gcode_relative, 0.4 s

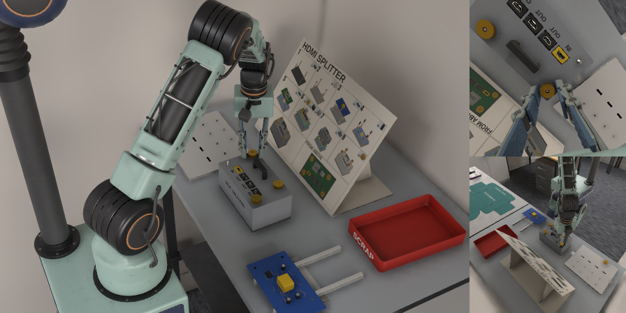R 456 315 960, 0 0 -100, -89 46 0, 31. Base. Camera -137 -770 1970, 34 69 -64, 89 -45 0

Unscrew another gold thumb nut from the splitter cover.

G91 G1 X1.1 Y-0.1 Z-0.2 A0.1 B0.1 C-51.4 S30.6
